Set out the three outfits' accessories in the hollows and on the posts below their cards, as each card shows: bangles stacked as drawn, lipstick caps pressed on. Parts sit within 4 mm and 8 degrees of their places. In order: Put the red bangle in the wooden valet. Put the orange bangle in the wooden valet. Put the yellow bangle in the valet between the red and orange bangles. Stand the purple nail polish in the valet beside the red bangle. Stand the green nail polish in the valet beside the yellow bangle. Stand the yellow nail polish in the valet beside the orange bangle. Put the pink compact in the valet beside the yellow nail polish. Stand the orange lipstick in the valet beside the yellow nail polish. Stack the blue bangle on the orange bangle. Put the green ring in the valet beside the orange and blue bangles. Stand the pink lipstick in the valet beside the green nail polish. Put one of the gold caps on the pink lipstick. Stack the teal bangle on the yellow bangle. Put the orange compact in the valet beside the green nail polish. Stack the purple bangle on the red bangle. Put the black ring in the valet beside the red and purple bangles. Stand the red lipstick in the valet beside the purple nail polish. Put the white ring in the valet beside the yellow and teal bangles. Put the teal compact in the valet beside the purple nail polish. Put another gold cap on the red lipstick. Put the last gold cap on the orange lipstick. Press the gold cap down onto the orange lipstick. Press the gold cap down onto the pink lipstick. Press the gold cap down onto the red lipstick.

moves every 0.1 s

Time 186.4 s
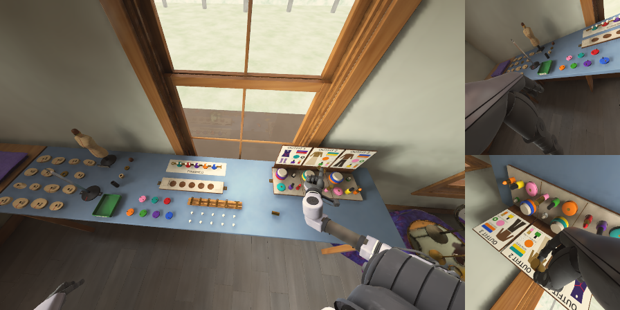C554 R610665348536468588526594523006t515532624i522562625m505545565r488542557l472540553e626627245 L380665227500600500559500420096t515512623i526395624m505394625r484394622l460398603e430631135

hold
R498502502496496495500
R496503504492491489500
R496504505491489486500
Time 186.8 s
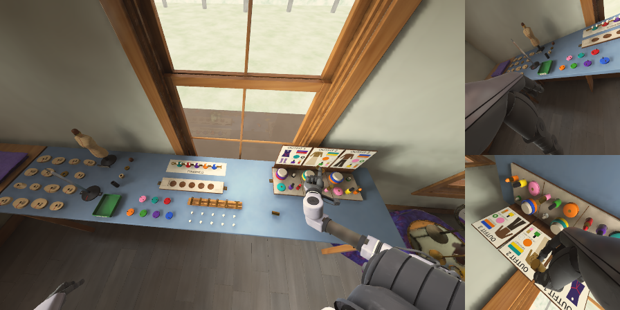C554 R608666349529471591532593520006t514532624i522562625m505545565r488542558l472540553e627626245 L380665227500600500559500420096t515512623i526395624m505394625r484394622l460398603e430631135

R496504505491488485500
R495506504490488485500
R495507504490489486500
R495507504491489486500
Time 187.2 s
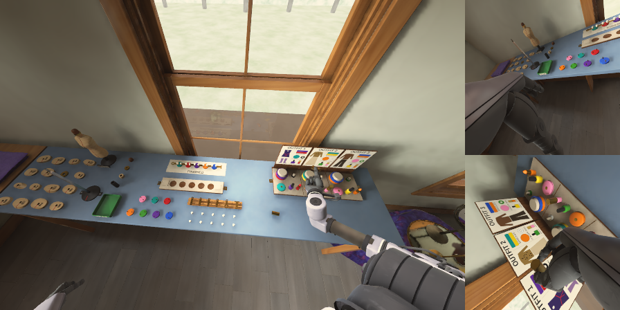C554 R605669351508480598548587514006t514532624i522562625m505545565r488542558l472540553e629623246 L380665227500600500559500420096t515512623i526395624m505394625r484394622l460398603e430631135

R496507504492488486500
R496508503492488486500
R496509502491489486500
R496510502491489485500
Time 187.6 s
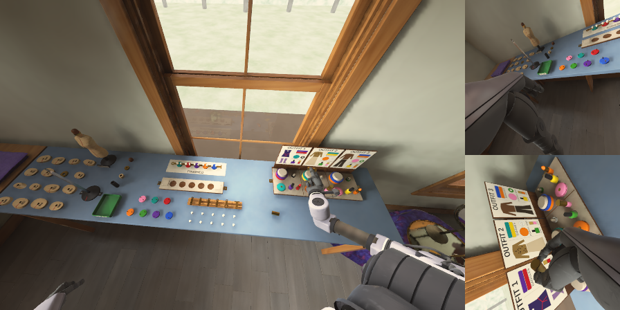C554 R603672353488492599563577513006t514532624i522562625m505545565r488542558l472540553e631621246 L380665227500600500559500420096t515512623i526395624m505394625r484394622l460398603e430631135

R497511502492488485500
R498511501492488486500
R497511501492488486500
R497512500492488486500
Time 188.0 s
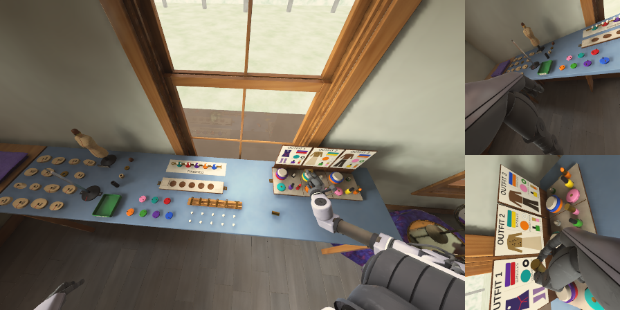C554 R601678353472508596575564517006t514532624i522562625m505545565r488542558l472540553e632619247 L380665227500600500559500420096t515512623i526395624m505394625r484394622l460398603e430631135

R498513500492487486500
R499513499493487486500
R500512499493487486500
R500513498493487485500
